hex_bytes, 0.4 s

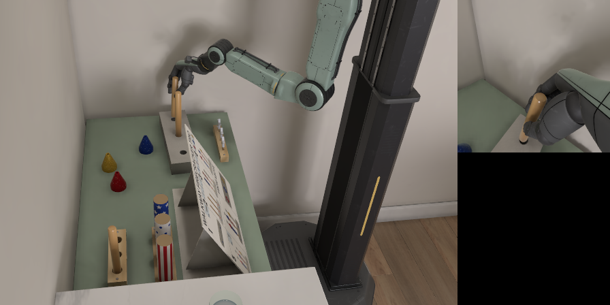R -138 1027 1616, -37 91 -18, -44 0 90, 14, tips 19 40 148, 31 73 150, 8 73 150, -13 51 68. Base. Camera 1195, 3 63 78, 100 -5 0

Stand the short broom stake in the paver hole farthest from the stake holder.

7E78028117F57EB812FF28008008008008008007F67FE7F0800800800800800800
